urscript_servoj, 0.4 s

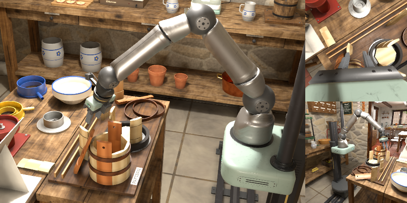R joints -13 34 5 97 -34 37 69, 638 107 195, 36 -20 -91, -47 -88 1, 40. Torso joints 501. Base. Camera 187 1356 1042, 15 -85 -50, -98 -20 4
servoj([-0.2237, 0.5927, 0.0809, 1.6927, -0.5961, 0.6391, 1.2111])
rq_move(162)
set_torso([0.501])
set_base([0.000, 0.000, 0.0000])

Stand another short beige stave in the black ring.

servoj([-0.3332, 0.6834, 0.0251, 1.5884, -0.6421, 0.7009, 1.4353])
